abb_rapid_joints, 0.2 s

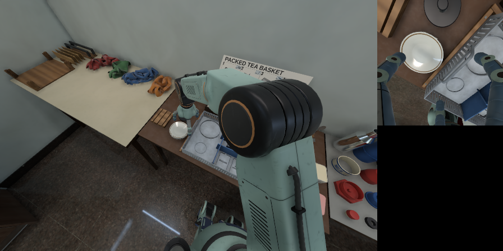R joints -48 39 82 -8 54 134, 371 434 118, 0 -1 -100, 15 -99 1, 130, tips 0 -73 147, 63 36 147, -63 36 147. Torso joints 263. Base. Head 28 58. Camera 34 243 698, 47 25 -85, 48 -88 0
MoveAbsJ [-48.4,39.3,81.7,-8.1,53.9,134.1], vmax, fine, tool0;
g_MoveTo 129.5;
Set_thumb [0.0,-73.2,147.1];
Set_index [62.9,36.3,147.0];
Set_middle [-62.9,36.1,146.7];
Set_torso [263.2];
Set_base [0.0,0.0,0.0];
Set_head [28.4,57.7];

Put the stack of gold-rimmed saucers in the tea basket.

MoveAbsJ [-51.2,42.2,78.7,-8.6,53.9,136.3], vmax, fine, tool0;
g_MoveTo 129.8;
Set_thumb [0.0,-72.5,147.1];
Set_index [63.2,36.5,146.9];
Set_middle [-63.0,36.3,147.2];
